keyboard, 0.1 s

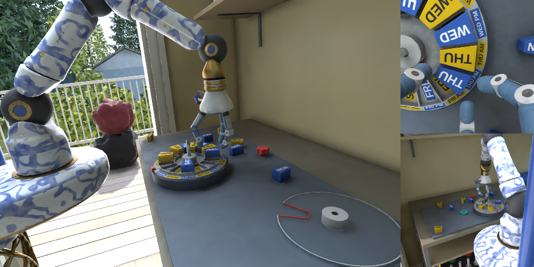R 30 223 641, -2 100 4, 100 2 8, 47, tips 0 -52 147, 19 11 146, -18 11 147. Base. Camera 318, -3 29 96, 100 10 0

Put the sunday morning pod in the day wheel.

> d8 r3 w13 e2 x1
